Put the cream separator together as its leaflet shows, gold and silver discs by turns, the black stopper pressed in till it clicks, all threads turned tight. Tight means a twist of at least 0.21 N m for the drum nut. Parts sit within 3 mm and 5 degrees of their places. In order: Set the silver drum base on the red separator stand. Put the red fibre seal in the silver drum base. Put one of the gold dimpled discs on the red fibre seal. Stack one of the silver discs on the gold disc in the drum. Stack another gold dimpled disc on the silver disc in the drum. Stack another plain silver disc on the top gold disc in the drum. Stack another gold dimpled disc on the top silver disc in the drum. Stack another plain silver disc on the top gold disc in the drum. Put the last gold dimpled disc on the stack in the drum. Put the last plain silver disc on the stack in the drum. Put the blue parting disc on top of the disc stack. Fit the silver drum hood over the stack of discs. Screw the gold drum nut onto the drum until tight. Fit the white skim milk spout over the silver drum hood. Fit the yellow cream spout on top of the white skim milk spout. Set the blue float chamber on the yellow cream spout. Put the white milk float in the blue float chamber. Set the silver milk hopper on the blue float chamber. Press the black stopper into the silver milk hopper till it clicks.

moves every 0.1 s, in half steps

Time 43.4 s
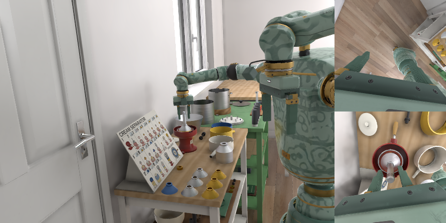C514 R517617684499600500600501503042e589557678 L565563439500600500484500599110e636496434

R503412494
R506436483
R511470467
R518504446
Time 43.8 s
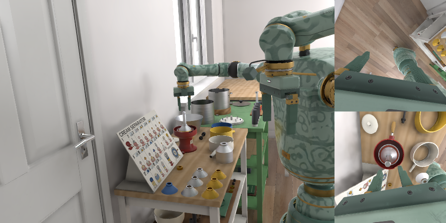C514 R518606679499600501600501503042e590555679 L565563439501600500484500599110e636496434

R526526424
R531538411
R534542407
R532544405
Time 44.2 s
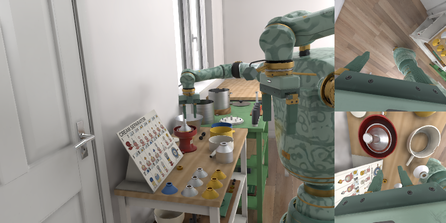C514 R524614661499600501600501503042e594556680 L565563439501600500484500599110e636496434

R532546403
R532546403
R532546405e479506494
R532544405e471506489
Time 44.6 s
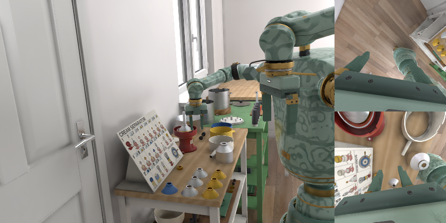C514 R530623643500600501600500503042e591557679 L565563439500600500484500599110e636496434

R530544403
R532546405
R532544405
R532544405498500500500
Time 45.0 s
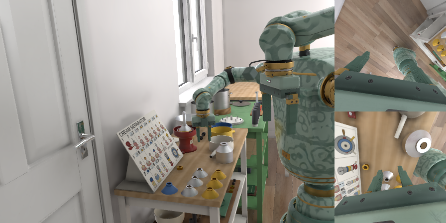C514 R536633622500600501600500503042e582561675 L565563439500600500484500599110e636496434

R532544405
R532544407
R532542407
R531542411
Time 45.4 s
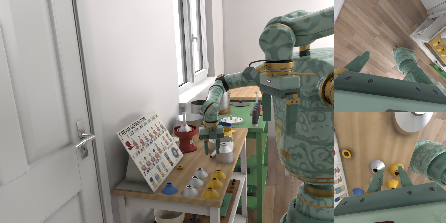C514 R544644599500600501600500503042e570570666 L565563439500600500484500599110e636496434

R528538420
R520534442e466528456
R509532471
R503524490
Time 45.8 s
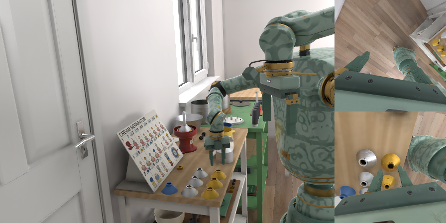C514 R547651589500600501600500503042e563576656 L565563439500600500484500599110e636495434

hold
R500502500
hold
hold
R502512502
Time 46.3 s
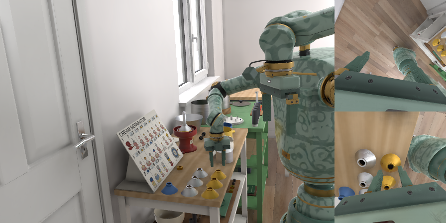C514 R547653589500600500600500503042e563577656 L565563439500600500484500599110e636496433

R502526502
R502532500
R502530498
R500518500
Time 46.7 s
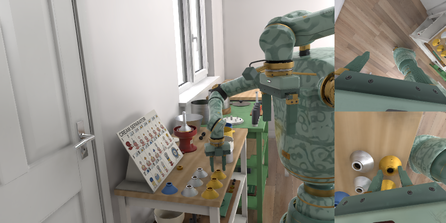C514 R547659589500600501600500503042e563580655 L565563439500600500484500599110e636496433

R500504500498500500500
hold
hold
hold
